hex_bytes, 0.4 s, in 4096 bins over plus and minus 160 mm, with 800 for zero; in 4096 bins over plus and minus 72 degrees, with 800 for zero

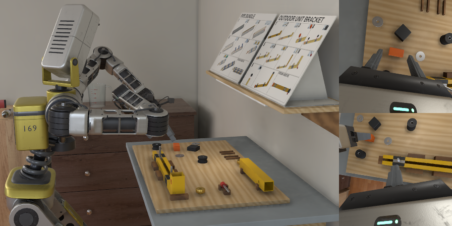R -83 498 1900, 48 84 27, 48 0 -87, 0. L 7 555 2089, 54 84 4, 6 1 -100, 68. Base. Camera 1431, 0 21 98, 100 1 0

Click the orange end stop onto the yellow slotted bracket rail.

78A7AC6DF8007FA801FFF81F82F827800800800613800800800
